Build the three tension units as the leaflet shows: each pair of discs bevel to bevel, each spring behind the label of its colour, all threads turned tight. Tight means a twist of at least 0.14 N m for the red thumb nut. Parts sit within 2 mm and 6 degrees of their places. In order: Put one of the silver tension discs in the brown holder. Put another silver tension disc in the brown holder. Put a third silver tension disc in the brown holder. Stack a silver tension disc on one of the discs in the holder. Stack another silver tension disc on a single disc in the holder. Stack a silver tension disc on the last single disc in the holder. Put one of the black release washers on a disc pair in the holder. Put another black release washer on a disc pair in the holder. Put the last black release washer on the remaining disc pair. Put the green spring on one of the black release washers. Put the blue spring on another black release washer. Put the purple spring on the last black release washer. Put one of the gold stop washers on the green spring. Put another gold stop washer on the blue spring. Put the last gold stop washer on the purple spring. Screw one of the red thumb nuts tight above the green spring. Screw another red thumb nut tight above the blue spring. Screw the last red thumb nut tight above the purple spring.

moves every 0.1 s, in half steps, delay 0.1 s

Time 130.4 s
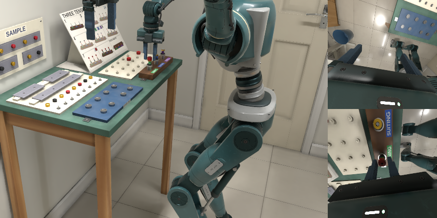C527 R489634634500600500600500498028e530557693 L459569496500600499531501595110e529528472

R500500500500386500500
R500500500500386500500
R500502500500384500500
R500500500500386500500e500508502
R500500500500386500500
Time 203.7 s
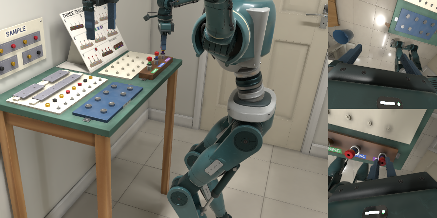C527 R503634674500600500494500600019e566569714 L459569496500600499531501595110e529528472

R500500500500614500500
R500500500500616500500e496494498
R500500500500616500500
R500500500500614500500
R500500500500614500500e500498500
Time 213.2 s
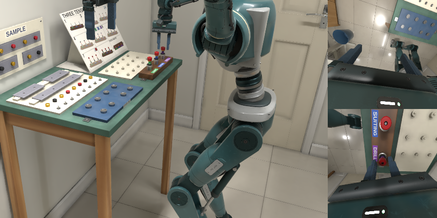C527 R504633674499600500400499505032e566566714 L459569496500600499531501595110e529528472

R500452500
R504430498
R515416496e515470496
R525414491
R534422488
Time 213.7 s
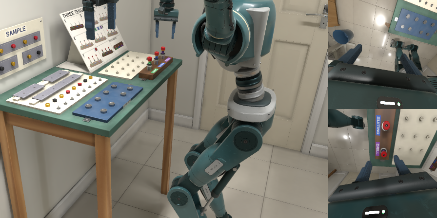C527 R506618673499600500400499505067e569562713 L459569496500600499531501595110e529528472

R538434486
R531452489
R519470492
R508488497
hold
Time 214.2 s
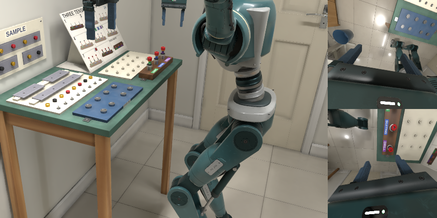C527 R513604671499600500400499505070e574559713 L459569496500600499531501595110e529528472

hold
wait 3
R498502500
hold
hold
hold
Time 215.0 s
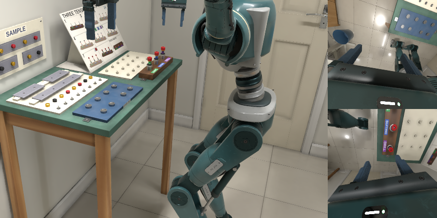C527 R513605671499600500400499505070e574559713 L459569496500600499531501595110e529528472

hold
hold
hold
hold
hold
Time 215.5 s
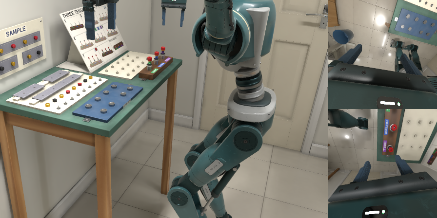C527 R513605671499600500400499505070e574559713 L459569496500600499531501595110e529528472

hold
hold
hold
hold
hold
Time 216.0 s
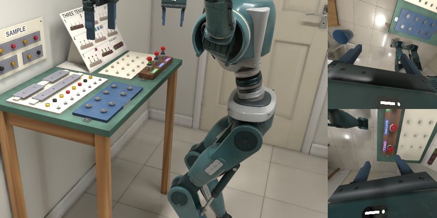C527 R513605671499600500400499505070e574559713 L459569496500600499531501595110e529528472

done
